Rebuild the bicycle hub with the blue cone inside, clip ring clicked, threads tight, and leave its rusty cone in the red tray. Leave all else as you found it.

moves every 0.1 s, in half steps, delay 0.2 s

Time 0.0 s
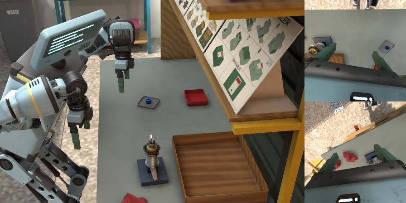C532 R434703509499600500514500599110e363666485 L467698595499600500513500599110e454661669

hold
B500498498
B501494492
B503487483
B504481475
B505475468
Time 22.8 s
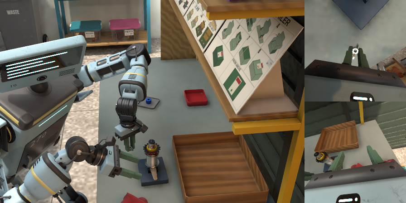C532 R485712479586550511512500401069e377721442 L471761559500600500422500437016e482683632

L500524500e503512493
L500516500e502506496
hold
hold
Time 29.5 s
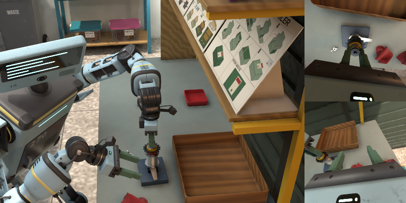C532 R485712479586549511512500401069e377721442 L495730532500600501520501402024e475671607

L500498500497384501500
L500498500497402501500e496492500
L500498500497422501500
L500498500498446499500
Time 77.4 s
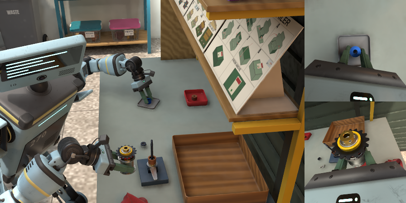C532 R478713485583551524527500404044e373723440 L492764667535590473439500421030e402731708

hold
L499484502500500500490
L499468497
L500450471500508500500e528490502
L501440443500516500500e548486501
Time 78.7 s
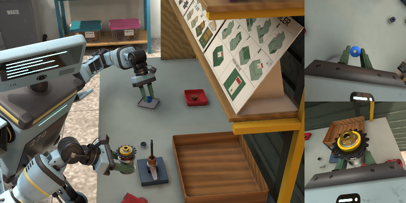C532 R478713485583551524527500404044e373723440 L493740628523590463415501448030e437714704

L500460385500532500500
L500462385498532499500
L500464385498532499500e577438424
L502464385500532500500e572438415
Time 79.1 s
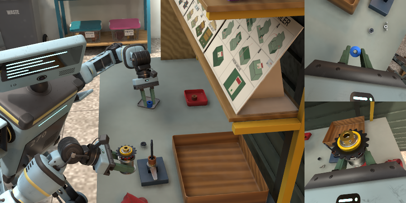C532 R478713485583551524527500404044e373723440 L494731603513590459405500470030e457702691

L502462385500532500500
L500466385498532499500
L501468383498532499500
L500470385498532499500
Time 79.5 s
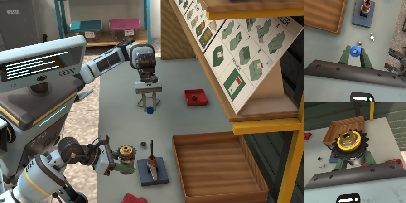C532 R478713485583551524527500404044e373723440 L494724578502590457400500494030e472690671

L501472383498534499500e538468385
L500474385499532497500e529470381
L502480390501530498500e521482383
L501488401500528500500e513492391
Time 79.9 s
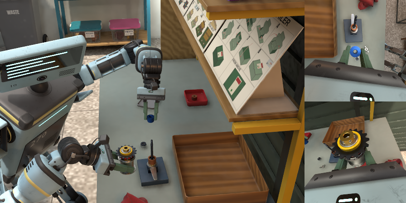C532 R478713485583551524527500404044e373723440 L494718553492590457402500519030e480683646

L502498423498522499500
L500510449499514497500
L501514476498506499500
L501516494
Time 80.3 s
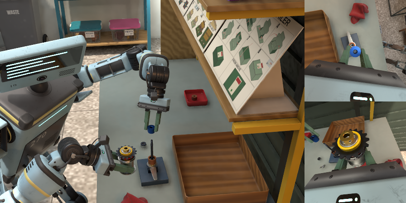C532 R478713484583551524527501404044e373723440 L495717532484590460407500538030e482682627

L501508503
hold
hold
hold
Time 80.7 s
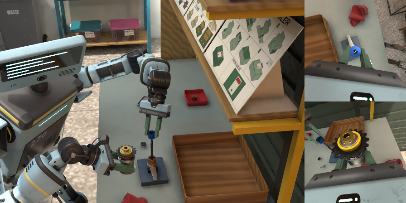C532 R478713485583551524527500404044e373723440 L495719531483590460408500538030e483684627

hold
hold
hold
L499498502
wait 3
L497502501
L496506500
L497508501500496500500
L499508502500488500500
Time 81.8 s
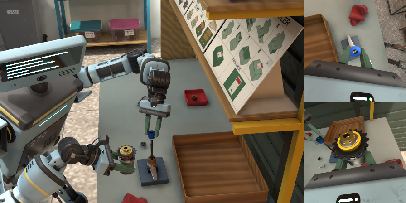C532 R478713485583551524527500404044e373723440 L494719531483590460408500538030e483684627

L499508502500484500500
L498508499500482500500
L500508500500480500500
L500508500500480500500
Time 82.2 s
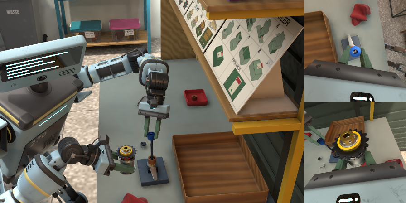C532 R478713485583551524527500404044e373723440 L494722532487590459405500530030e483684629

L500508500500482500500
L499512502500482500500
L499512502500482500500
L499508502500480500500
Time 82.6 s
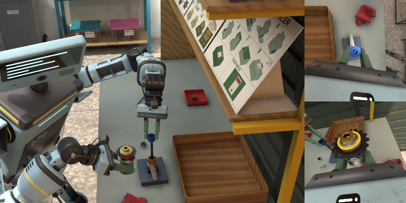C532 R478713485583551524527501404044e373723440 L495724531493590457401500516030e483683631

L499508502500480500500
L499508502500482500500
L499510502499482502500
L499510502499482502500e496488505
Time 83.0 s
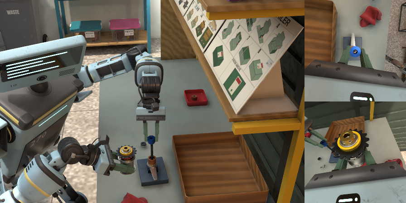C532 R478713485583551524527501404044e373723440 L495726531500590456400501501030e482682632

L498508504502486501500e496488498
hold
hold
L496508503502500501500
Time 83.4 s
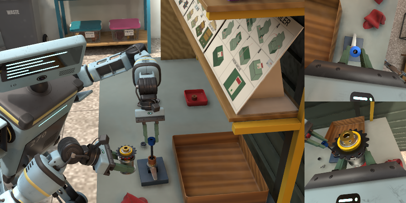C532 R478713484583551524527500404044e373723440 L495727531505590456401501490030e482680632

hold
hold
L498518504
L498532504
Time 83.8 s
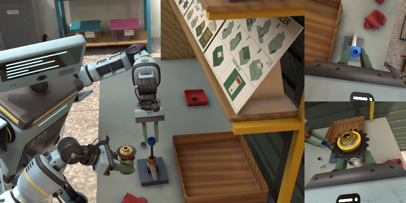C532 R478713485583551524527501404044e373723440 L495727531506589456401501489030e482680632

L496542503
L496542503
L496544503
L498542504
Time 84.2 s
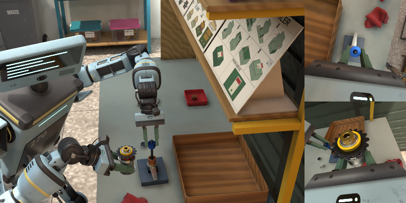C532 R478713484583551524527501404044e373723440 L495734531505590456401501489030e483684632

L498538504
L498532504
L498524504
L498516504
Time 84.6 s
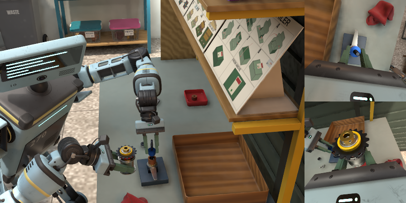C532 R478713484583551524527500404044e373723440 L495743531505590456401500489030e484687632

hold
hold
hold
L498502504502500501516
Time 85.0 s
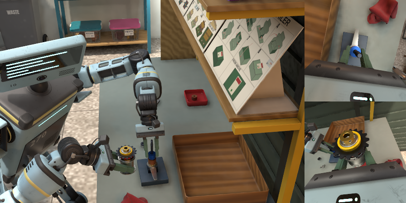C532 R478713484583551524527501404044e373723440 L495745531505590456401500489030e484688632

L498500504
hold
hold
hold
